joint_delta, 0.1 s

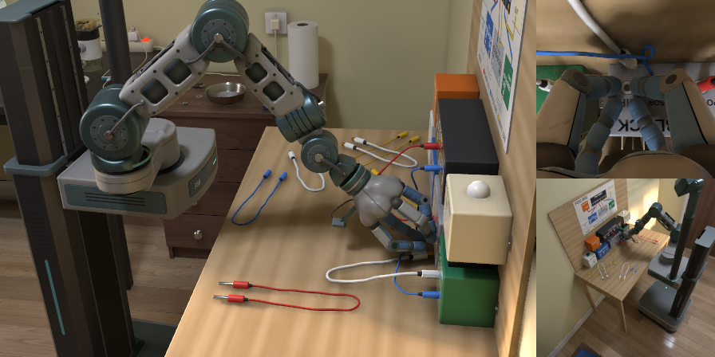R joints 80 -94 44 108 11 -20 -33, 656 -82 834, 77 1 -64, 44 71 54, 18, tips 0 -20 157, 19 0 157, 0 17 156, -18 0 157. Torso joints 560. Base. Camera 676 -1212 1551, -24 85 -47, 97 25 -5

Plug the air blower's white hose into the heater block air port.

R498502501497500500500520t500495500i505500500m500516503r487500502 B500500500
